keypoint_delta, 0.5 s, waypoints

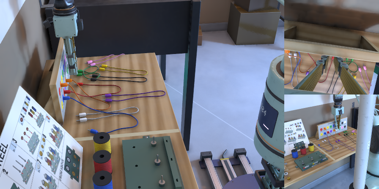R -302 669 1213, -1 100 0, -11 0 99, 22. Base. Camera 766, -1 56 83, 100 2 0

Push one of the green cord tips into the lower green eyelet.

R492544599501499499500500499 B500500500
